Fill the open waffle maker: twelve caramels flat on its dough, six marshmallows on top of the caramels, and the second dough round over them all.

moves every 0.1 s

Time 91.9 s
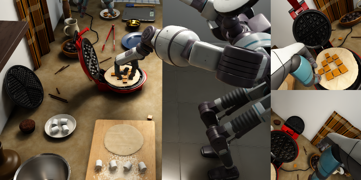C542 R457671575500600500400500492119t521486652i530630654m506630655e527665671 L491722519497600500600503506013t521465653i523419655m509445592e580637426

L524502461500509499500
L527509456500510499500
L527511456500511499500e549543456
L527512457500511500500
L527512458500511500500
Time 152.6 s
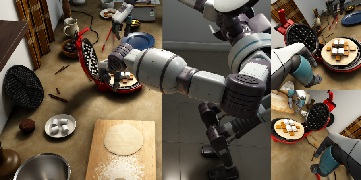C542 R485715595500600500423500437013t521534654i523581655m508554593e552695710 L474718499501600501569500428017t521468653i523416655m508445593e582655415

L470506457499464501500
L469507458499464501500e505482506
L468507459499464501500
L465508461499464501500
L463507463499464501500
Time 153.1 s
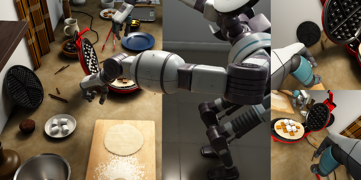C542 R485714595500600501423500437013t521534654i523581655m508554593e552695710 L457722477501600501599499483017t521468653i523416655m508445593e583646419

L461507466499466501500
L459508468498467501500e471487528
L457511470498469501500e467504522
L457513473498472501500e464521515
L463517477499477501500e465530510
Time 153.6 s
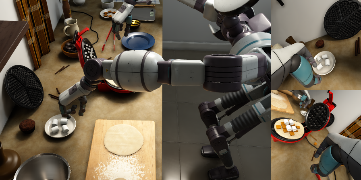C542 R485714595500600501423500437013t521534654i523581655m508554593e552695710 L436726462501600501593499537017t521468653i523416655m508445593e568645430

L470518481499481501500e472525510
L482518489499488501500e480516509
L491515496499493501500e488513504
L497509500e496509499
L500504500499499500500
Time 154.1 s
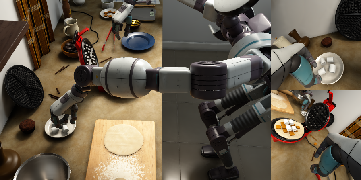C542 R485715595500600500423500437013t521534654i523581655m508554593e552695710 L429733457500600501586500551017t521468653i523416655m508445593e559654432

hold
hold
L496502503500503500500
L494505504500505500500
L495512503500504500500
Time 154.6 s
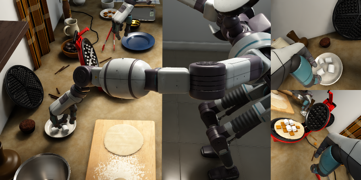C542 R485714595500600500423500437013t521534654i523581655m508554593e552695710 L428735458500600500588500548017t521468653i523416655m508445593e558655433

L498517502
L500516501
L501511500
L500505500
hold
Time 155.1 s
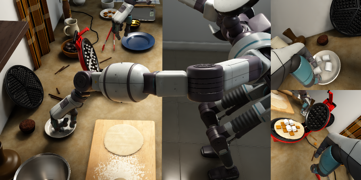C542 R485714595500600500423500437013t521534654i523581655m508554593e552695710 L428740459500600500588500547016t522467653i523416655m508445593e557657433

hold
Lt500498500i500502500
Lt500495500i500505500
L500501500
Lt499500500i500501500
Lt500499500i500501500m500500499
Li500501500m500500498
hold
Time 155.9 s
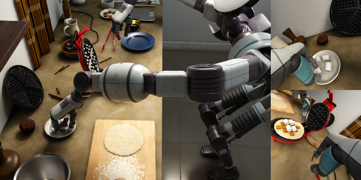C542 R485714595500600500423500437013t521534654i523581655m508554593e552695710 L428741459500600500588500547010t521463653i523420655m508445592e557658433

hold
Lt500499500i500501500
hold
Li500501500
L500499500t500499500
L500495500i500502500m500500499
L501489501500501500500t500498500
L506482505
L514477511500502500500
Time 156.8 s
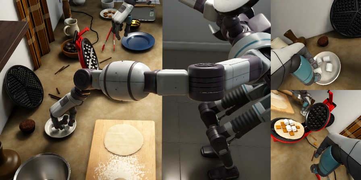C542 R485715595500600500423500437013t521534654i523581655m508554593e552695710 L429737459500600500589500546007t522461653i523423655m508445590e558656432

L525477521500504500500t500498500i500502500
L536479529500506500500
L541483534500507500500m500500501
L543484536500507499500t500498499i501502499e523489487
L543487537500508499500
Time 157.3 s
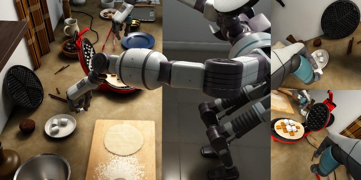C542 R485714595500600500423500437013t521534654i523581655m508554593e552695710 L444727472499600500592501538006t522460654i523423655m508445591e570648427

L542488538501508499500
L541488539501509499500
L539487542501509499500
L536488545500509499500
L533489547500509499500
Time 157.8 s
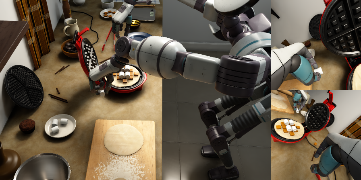C542 R485714595500600500423500437013t521534654i523581655m508554593e552695710 L467720494499600500597501523005t522460653i524424655m508445591e578642424

L528489550500509499500e497489510
L523489552501509499500
L516490555501508499500
L511492556501507499500e481486526
L508497551500506499500e476500520
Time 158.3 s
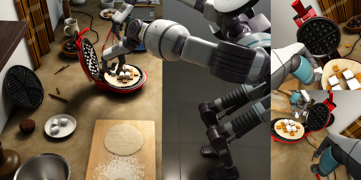C542 R485714595500600501423500437013t521534654i523581655m508554593e552695710 L478715521499600500600501508005t522460653i524424655m508445591e573635433

L506502540500504499500e477508513
L503508524501503499500
L501509513
L501507505
hold
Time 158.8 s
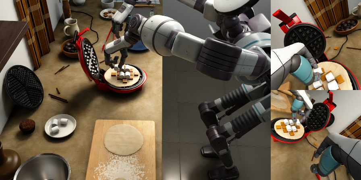C542 R485715595500600501423500437013t521534654i523581655m508554593e552695710 L479718534500600500600500504004t522460653i524424655m508445591e565637438

hold
hold
L499507499500492500500e492507502
L498513500500486501500e484514505
L498516501500489500500e485513505
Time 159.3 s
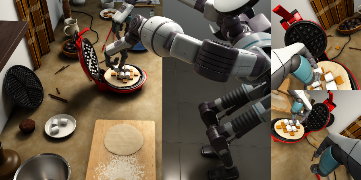C542 R485714595500600500423500437013t521534654i523581655m508554593e552695710 L479719534500600501599500511004t522460653i524424655m508445591e562640439

L499514501
L500509499
L501506499
Lt499500500i499500500
Lt500504500i499497500m500500501
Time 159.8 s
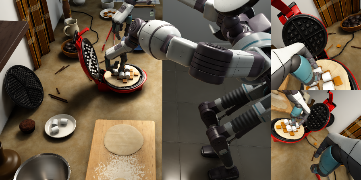C542 R485714595500600500423500437013t521534654i523581655m508554593e552695710 L479724534500600501599500517005t522460653i524424655m508445591e560642439

Lt500506500i499494500m500500502
hold
L500500500
hold
L500495500
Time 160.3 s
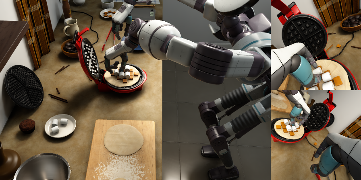C542 R485714595500600500423500437013t521534654i523581655m508554593e552695710 L479725534500600500599500517013t521465653i523419655m508445593e560642439

L500489500500499500500t500502500i499498500
L500479496t500504500i499496500
L499474489500499500500
L495477471500498500500e517499485
L492487454500496500500e521508475
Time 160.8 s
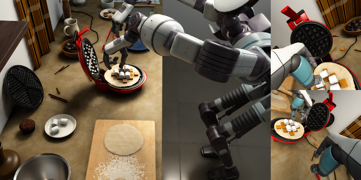C542 R485714595500600500423500437013t521534654i523581655m508554593e552695710 L478716531500600501598500518018t521469653i523415655m508445593e565640436

L490497444500495500500e523514470
L489502442500494500500e522515472
L485505444499494500500e518514477
L479506446499494500500e513514482
L473508450500493500500e506514488
